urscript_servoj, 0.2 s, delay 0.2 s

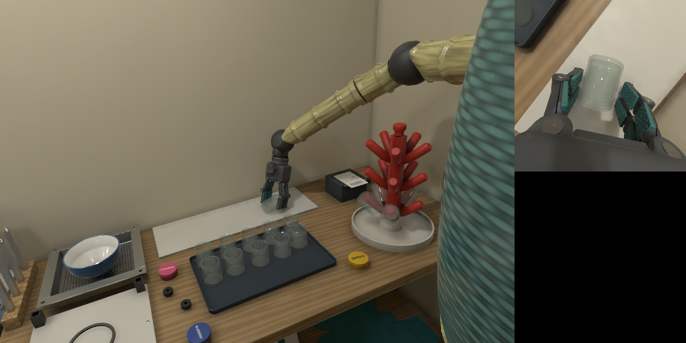R joints 84 37 58 63 124 51 -83, 879 -311 35, -1 31 -95, 100 6 0, 66. Torso joints 819. Camera 72 430 673, 70 -58 -42, -67 -74 -9
servoj([1.4576, 0.6442, 1.0137, 1.0981, 2.1725, 0.8972, -1.4409])
rq_move(105)
set_torso([0.819])

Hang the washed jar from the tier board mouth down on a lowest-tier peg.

servoj([1.5586, 0.5511, 0.8425, 1.1640, 1.9864, 0.8760, -1.1778])
